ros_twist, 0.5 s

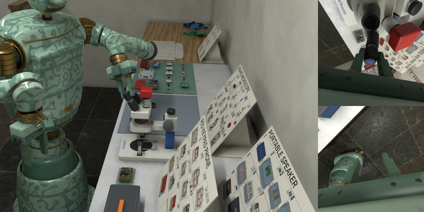R 436 -464 238, 0 0 -100, 0 -100 0, 53. L 470 -14 263, 46 -30 -83, 88 8 46, 31. Base. Camera 1117 -1066 826, -39 81 -44, 89 45 3

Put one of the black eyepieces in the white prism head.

right_twist: {linear: {x: 0.000, y: 0.000, z: 0.000}, angular: {x: 0.00, y: 0.00, z: 0.00}}
right_gripper: {position: 0.053}
left_twist: {linear: {x: 0.011, y: 0.003, z: -0.018}, angular: {x: 0.00, y: 0.00, z: 0.00}}
left_gripper: {position: 0.000}
cmd_vel: {linear: {x: 0.000, y: 0.000}, angular: {z: 0.000}}
